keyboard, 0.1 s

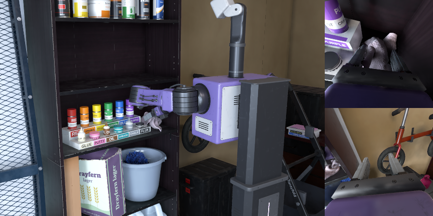R 264 469 1963, -38 0 92, 92 0 38, 55. L -64 501 2011, -63 51 59, 68 0 73, 70. Base. Camera 1422, 0 22 98, 100 0 0

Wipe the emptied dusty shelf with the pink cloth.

L> d9 r11 s9 i1 j1
